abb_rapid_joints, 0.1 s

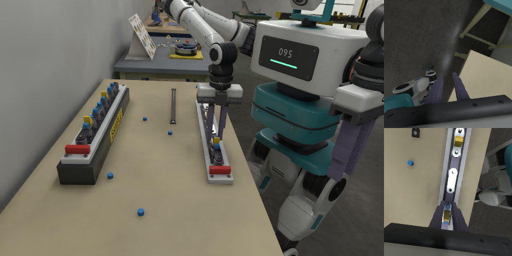R joints 115 22 -111 119 -75 69 30, 340 -55 61, 0 0 -100, -87 50 0, 22. L joints 124 73 -101 118 -71 105 -44, 354 340 187, 0 0 -100, 100 0 0, 29. Torso joints 339. Base. Camera 832 528 479, -50 -73 -46, -84 54 5
T_ROB_R: MoveAbsJ [114.7,21.6,-111.3,119.0,-74.7,69.4,30.1], vmax, fine, tool0;
T_ROB_R: g_MoveTo 21.9;
T_ROB_L: MoveAbsJ [124.4,73.4,-100.6,117.7,-70.8,105.3,-44.3], vmax, fine, tool0;
T_ROB_L: g_MoveTo 28.8;
Set_torso [338.8];
Set_base [0.0,0.0,0.0];

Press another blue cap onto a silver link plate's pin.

T_ROB_R: MoveAbsJ [116.7,23.2,-109.2,119.2,-71.8,71.7,28.7], vmax, fine, tool0;
T_ROB_L: MoveAbsJ [124.4,73.4,-100.6,117.8,-70.8,105.3,-44.2], vmax, fine, tool0;
